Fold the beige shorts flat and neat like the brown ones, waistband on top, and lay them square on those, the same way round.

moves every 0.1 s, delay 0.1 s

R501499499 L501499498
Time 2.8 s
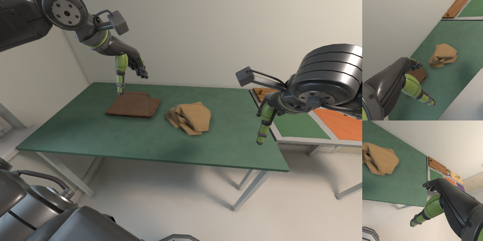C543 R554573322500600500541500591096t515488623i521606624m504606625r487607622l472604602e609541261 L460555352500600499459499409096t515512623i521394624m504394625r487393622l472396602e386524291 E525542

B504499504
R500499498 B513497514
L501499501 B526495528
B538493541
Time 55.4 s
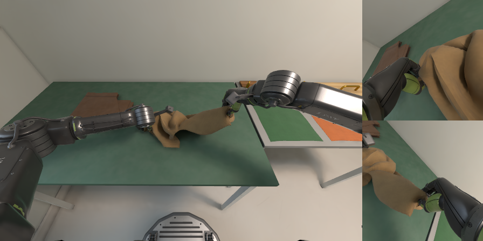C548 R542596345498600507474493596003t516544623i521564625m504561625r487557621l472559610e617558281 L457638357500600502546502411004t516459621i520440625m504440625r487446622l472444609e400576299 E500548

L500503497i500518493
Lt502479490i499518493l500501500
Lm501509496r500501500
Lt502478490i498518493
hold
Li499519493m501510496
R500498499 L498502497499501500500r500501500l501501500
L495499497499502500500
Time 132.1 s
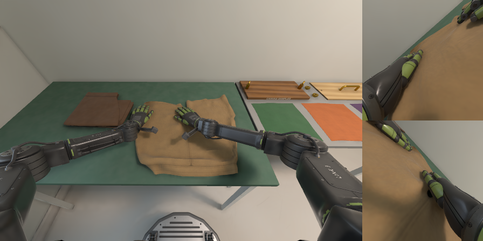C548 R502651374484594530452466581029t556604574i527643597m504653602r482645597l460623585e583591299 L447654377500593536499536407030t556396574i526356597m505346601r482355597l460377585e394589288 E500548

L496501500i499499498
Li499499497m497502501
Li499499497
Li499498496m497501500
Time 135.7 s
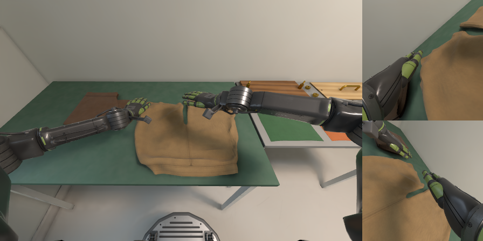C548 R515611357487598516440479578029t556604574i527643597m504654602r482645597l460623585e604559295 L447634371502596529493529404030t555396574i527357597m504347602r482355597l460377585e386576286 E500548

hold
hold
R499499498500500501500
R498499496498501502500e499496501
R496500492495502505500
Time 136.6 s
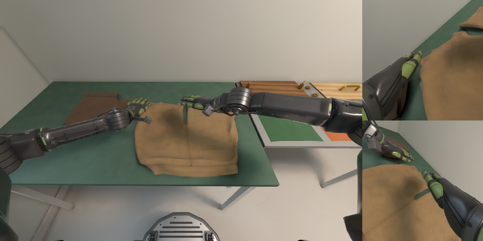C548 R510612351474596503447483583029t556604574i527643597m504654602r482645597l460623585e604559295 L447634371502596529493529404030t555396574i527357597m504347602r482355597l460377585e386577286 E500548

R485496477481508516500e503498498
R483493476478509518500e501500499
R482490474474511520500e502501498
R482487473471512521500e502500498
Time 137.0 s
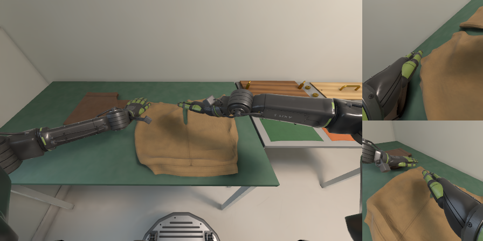C548 R502609340449583479461500592029t556604574i527643597m504654602r482645597l460623585e605558294 L447634371502596529493529404030t555396574i527357597m504347602r482355597l460377585e386577286 E500548

R483484474469513521500e502499498
R483481476466515521500e502500498
R484478479463516522500e502499498
R486477482460517522500e503502497
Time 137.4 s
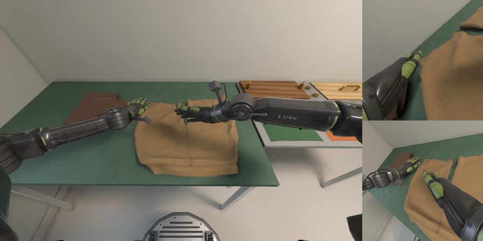C548 R494600329421546460475536590029t556604574i527643597m504654602r482645597l460623585e606558293 L447634371502596529493529404030t555396574i527357597m504347602r482355597l460377585e386577286 E500548

R489476486458518521500e503501497
R491475490455519521500e503500497
R494477495453520520500e505500496
R497480499451520519500e504503496
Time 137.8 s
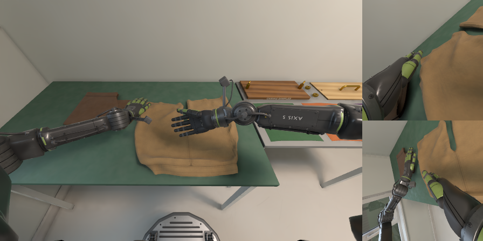C548 R488588325404493473478580556029t556604574i527643597m504654602r482645597l460623585e608557292 L447634371502596529493529404030t555396574i527357597m504347602r482355597l460377585e386577286 E500548

R499484502449520518500e504504496
R502488505449521518500e504502496
R505495507448521517500e505500496
R508501507447521516500
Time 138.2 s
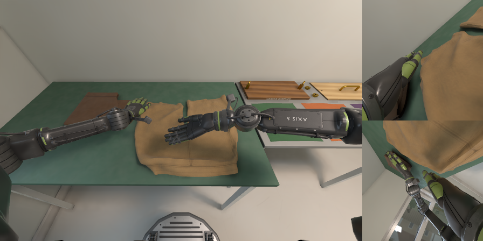C548 R489581328410464523462592495029t556604574i527643597m504654602r482645597l460623585e609557290 L447634371502596529493529404030t555396574i527357597m504347602r482355597l460377585e386577286 E500548

R509506505447520515500
R510511504448520513500
R511516501448520512500
R511519497449520512500
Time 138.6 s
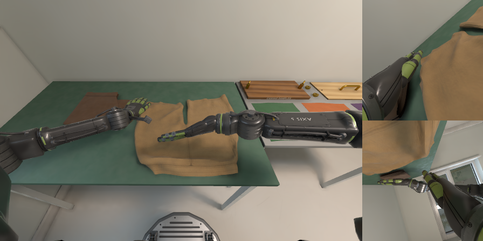C548 R494586333431486571436556448029t556604574i527643597m504654602r482645597l460623585e611557288 L447634371502596529493529404030t555396574i527357597m504347602r482355597l460377585e386576286 E500548

R511522492450520511500
R511522488453519509500
R510522485455518507500
R509521482457517506500
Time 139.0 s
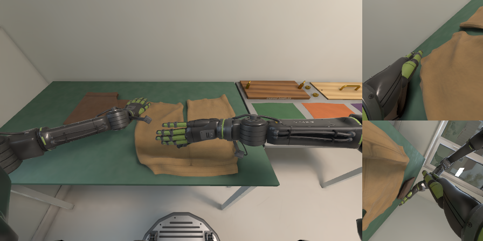C548 R499598330453537580414503449029t556604574i527643597m504654602r482645597l460623585e613557287 L447634371502596529493529404030t555396574i527357597m504347602r482355597l460377585e386576286 E500548

R509521480459517506500
R508518478462516505500
R506515477466515503500e503503497
R506513477468514502500
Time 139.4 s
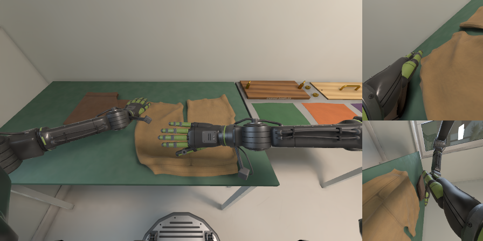C548 R504608320466577554406472480029t556604574i527643597m504654602r482645597l460623585e614556285 L447634371502596529493529404030t555396574i527357597m504347602r482355597l460377585e386577286 E500548

R505511478471512501500
R504509480475511501500
R503506481479509501500
R503505484483508500500
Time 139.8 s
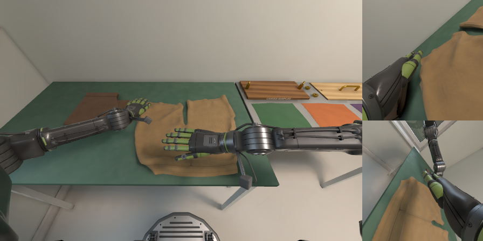C548 R506614310472593524406469510029t556604574i527643597m504654602r482645597l460623585e615558284 L447635371502596529493529404030t555396574i527357597m504347602r482355597l460377585e386577286 E500548

R502503487486506500500
R502502490490504500500
R501500494494503500500
R500500497
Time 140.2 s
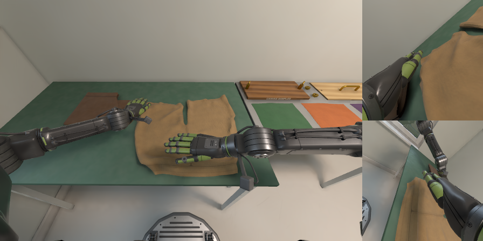C548 R507616304473596508407472524029t556604574i527643597m504654602r482645597l460623585e615558283 L447635371502596529493529404030t555396574i527357597m504347602r482355597l460377585e386577286 E500548

hold
R500499499
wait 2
R500500499 L502499498500501500500
R500502498500499500500 L505499496
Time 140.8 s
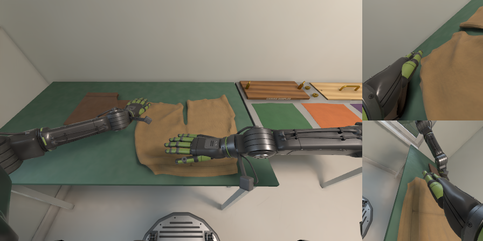C548 R507616304473596507407472525029t556604574i527643597m504654602r482645597l460623585e615558283 L447635371502596529493529404030t555396574i527357597m504347602r482355597l460377585e386577286 E500548

R500505498 L508499493
R499508497500498501500 L512499490500501500500
R499509497 L514500489
R499510497500498500500 L516500489501502500500
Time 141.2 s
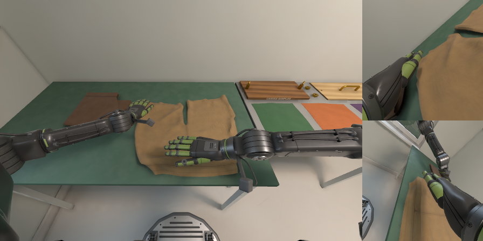C548 R507619303472596507407472523029t556604574i527643597m504654602r482645597l460623585e615559284 L451635368502596528492529405030t555396574i527357597m504347602r482355597l460377585e386578287 E500548

R499511496500498501500 L516500489
R498511496501498501500 L516500489501501500500
R499511497501498500500 L517501489501502500500
R499511497500498501500 L517501490
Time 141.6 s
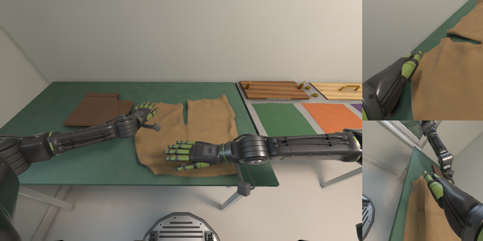C548 R506624302471596506406471520029t556604574i527643597m504654602r482645597l460623585e614562284 L458635363503595530490530405030t555396574i527357597m504347602r482355597l460377585e388580287 E500548

R498512497500498501500 L516502491500501500500e507503506
R498512497 L516502491500502500500
R498511497500498501500 L516502492
R498511497 L516502493501501500500
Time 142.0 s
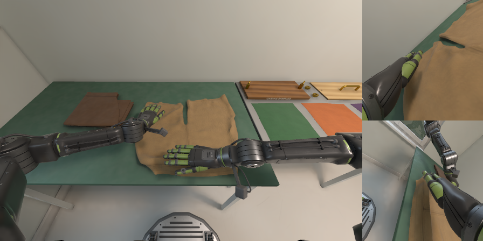C548 R505630301470595505406470518029t556604574i527643597m504654602r482645597l460623585e613566285 L466636359504595530487530406030t555396574i527357597m504347602r482355597l460377585e391582289 E500548

R498511498501498501500 L517503493501502499500
R498512497500498501500 L518505493501502499500
R498512497500498501500 L519507494
R498512498501498501500 L519509494501501500500
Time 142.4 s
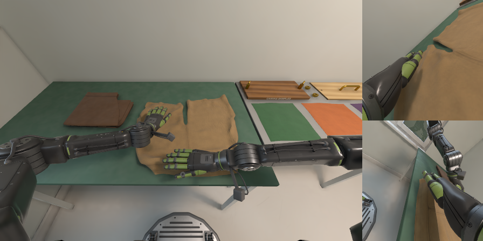C548 R504635300468595504406468515029t556604574i527643597m504654602r482645597l460623585e612568286 L473638357505595531485532406030t555396574i527357597m504347602r482355597l460377585e395585291 E500548

R497512498501498501500 L517510495502501500500e513508505
R498512498500498501500 L514511496502501500500
R499514498 L511512497
R499515499500499501500 L507513498500501500500
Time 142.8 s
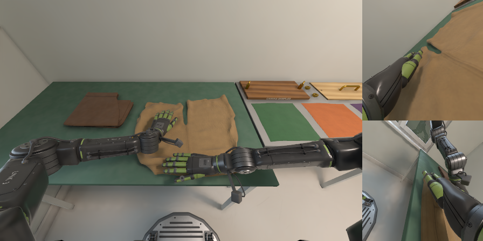C548 R503641300467594504406467512029t556604574i527643597m504654602r482645597l460623585e610571287 L481644355506594533484534407030t555396574i527357597m504347602r482355597l460377585e401590293 E500548

R499514499 L504512499
R500515499 L501513499
R500513499 L501511499
R500510499 L500508499
